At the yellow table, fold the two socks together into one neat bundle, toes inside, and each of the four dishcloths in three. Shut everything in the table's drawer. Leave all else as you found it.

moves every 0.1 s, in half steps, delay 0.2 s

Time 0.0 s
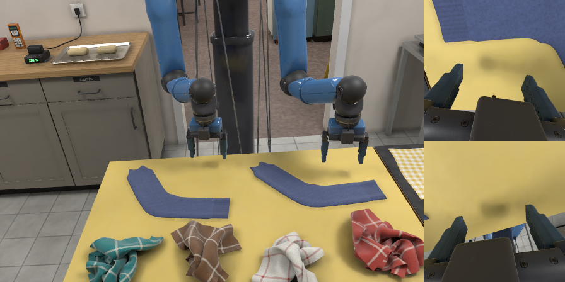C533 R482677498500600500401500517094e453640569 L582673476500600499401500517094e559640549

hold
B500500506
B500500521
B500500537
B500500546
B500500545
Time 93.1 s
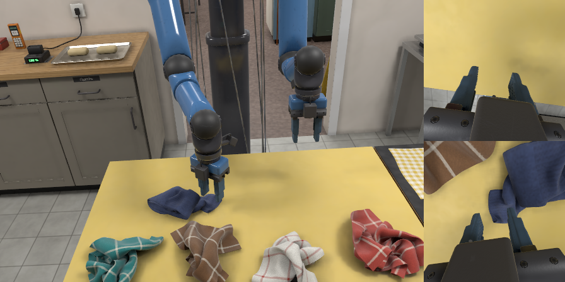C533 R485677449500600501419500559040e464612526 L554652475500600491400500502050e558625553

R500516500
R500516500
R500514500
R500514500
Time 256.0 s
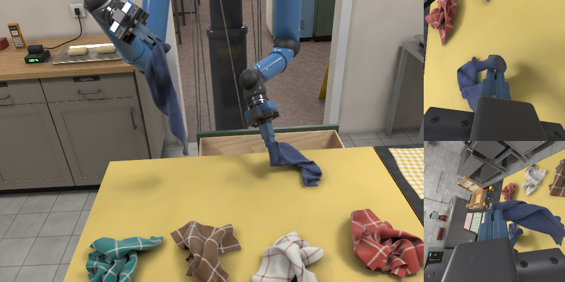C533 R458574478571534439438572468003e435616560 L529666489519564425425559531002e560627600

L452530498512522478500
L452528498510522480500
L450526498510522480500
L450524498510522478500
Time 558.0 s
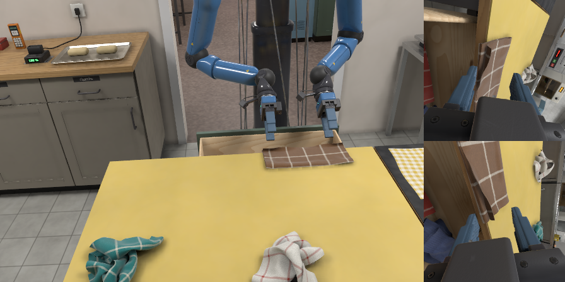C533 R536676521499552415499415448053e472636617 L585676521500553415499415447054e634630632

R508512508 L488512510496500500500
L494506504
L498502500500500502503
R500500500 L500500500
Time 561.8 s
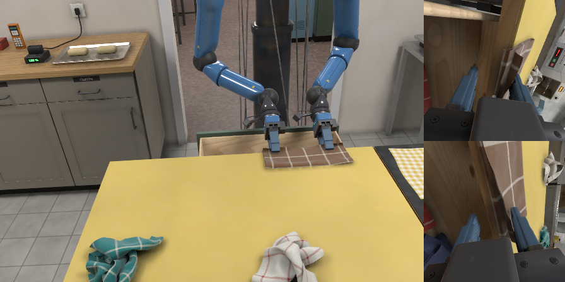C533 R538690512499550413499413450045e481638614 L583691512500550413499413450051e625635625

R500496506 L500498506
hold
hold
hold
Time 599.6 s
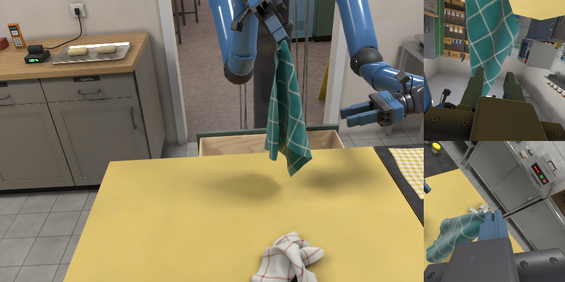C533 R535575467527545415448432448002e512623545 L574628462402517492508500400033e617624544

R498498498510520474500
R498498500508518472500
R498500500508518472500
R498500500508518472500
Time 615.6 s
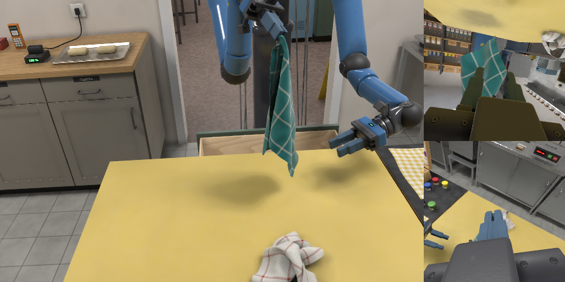C533 R533572465533540415420464452002e508623543 L572655467407527476525501403033e613633559

hold
hold
hold
hold
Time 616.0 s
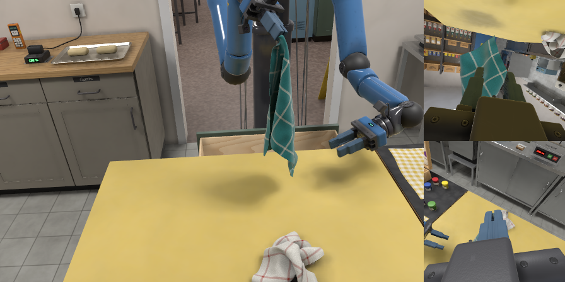C533 R533572465533540415420464452002e508623543 L572655467407527476525501403033e613633559

hold
hold
hold
hold
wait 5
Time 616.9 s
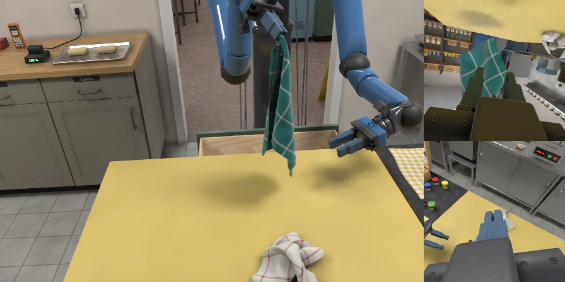C533 R533572465533540415420464452002e508623543 L572655467407527476525501403033e613633559

hold
hold
hold
hold
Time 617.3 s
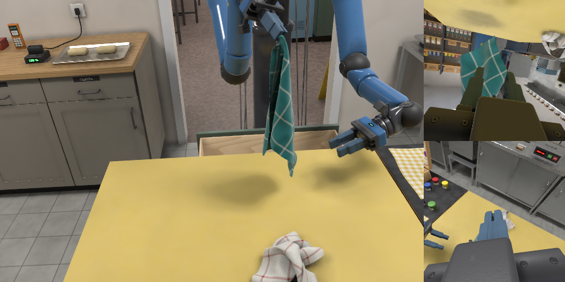C533 R533572465533540415420464452002e508623543 L572655467407527476525501403033e613633559

hold
hold
hold
hold
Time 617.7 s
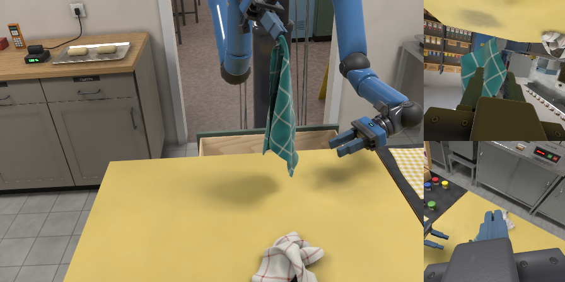C533 R533572465533540415420464452002e508623543 L572655467407527476525501403033e613633559

hold
hold
hold
hold
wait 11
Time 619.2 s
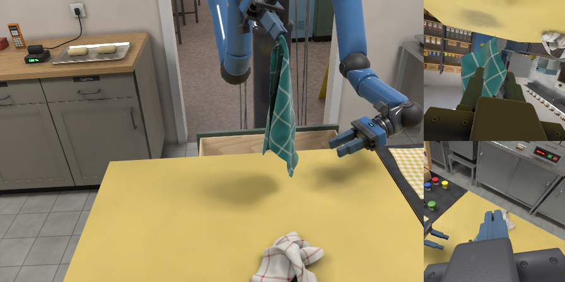C533 R533572465533540415420464452002e508623543 L572655467407527476525501403033e613633559

hold
hold
hold
hold
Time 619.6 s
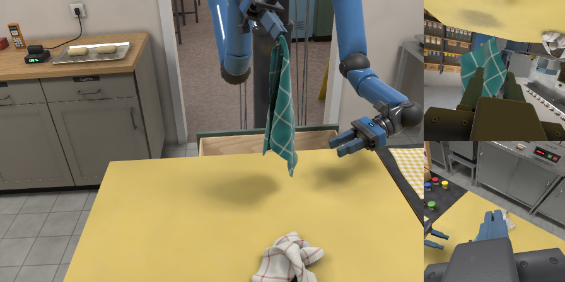C533 R533572465533540415420464452002e508623543 L572655467407527476525501403033e613633559

hold
hold
L496506508498492502503
L492516516498484502506
L484522524498478504500
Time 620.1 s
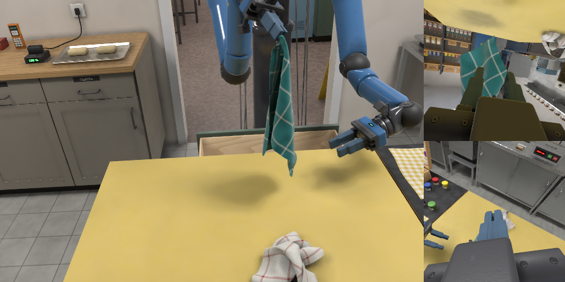C533 R533572465533540415420464452002e508623543 L572655467407527475526500403033e612634561

L478526526498472506509
L472528522498470506500
L470524516498470504500
L468522510498470504500
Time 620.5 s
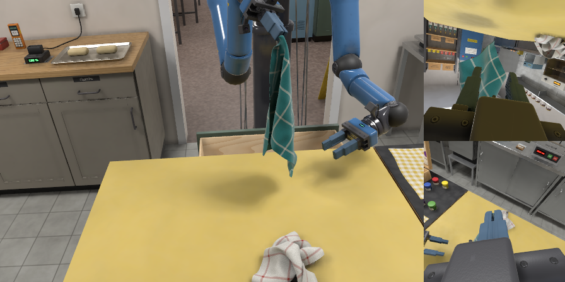C533 R533572465533540415420464452002e508623543 L569660471411524461541500409042e610638573

L468520506496468504500
L464518502496468504500
L458516496498470504503
L454514490498472502500
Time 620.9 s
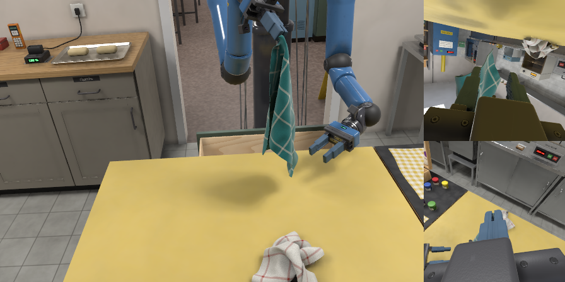C533 R533572465533540415420464452002e508623543 L562665473422521440561500421042e606641587

L454514488498472502500
L460510488498476502500
L472506490498484500500
L486500494
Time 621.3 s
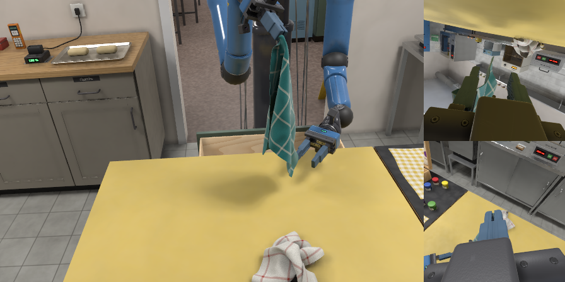C533 R533572465533540415420464452002e508623543 L551669471439518423578501438045e605642593

hold
hold
hold
L500500500
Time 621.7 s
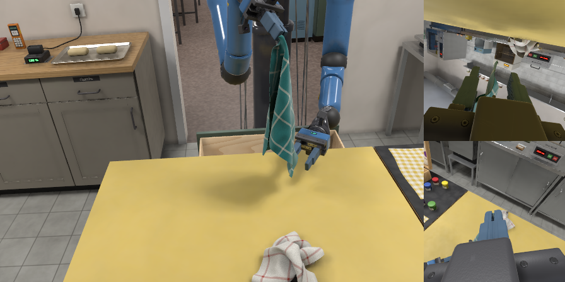C533 R533572465533540415420464452002e508623543 L548669470443517420581500442045e605642592

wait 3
L496500494
L492500488500500500497
L486500482
L484500478
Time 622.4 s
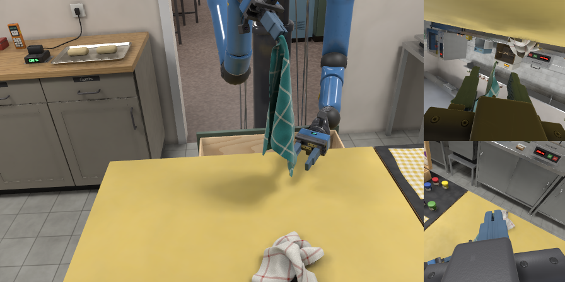C533 R533572465533540415420464452002e508623543 L547669469443517420581500442045e604642590

L482498474
L482500476
L482500476
L484500476
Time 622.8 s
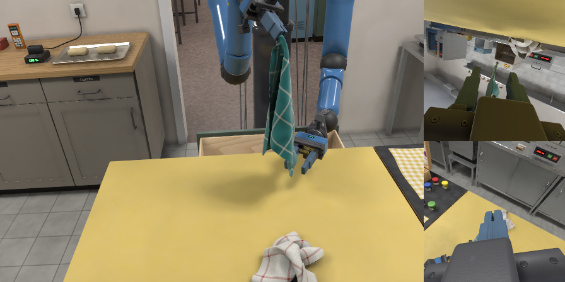C533 R533572465533540415420464452002e508623543 L544669465443517420581500442042e602641586

L488498480500500500497
L492500488
L496500496
L498500500
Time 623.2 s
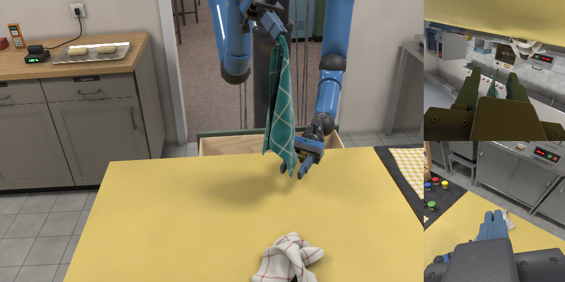C533 R533572465533540415420464452002e508623543 L540669459442517420581500442042e600640579

hold
hold
hold
hold
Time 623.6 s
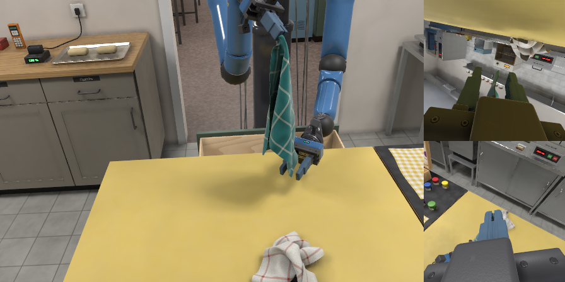C533 R533572465533540415420464452002e508623543 L540669459443517420581500442039e600640579

L500498500500500500496
hold
L500500500500500500492
L500500500
hold
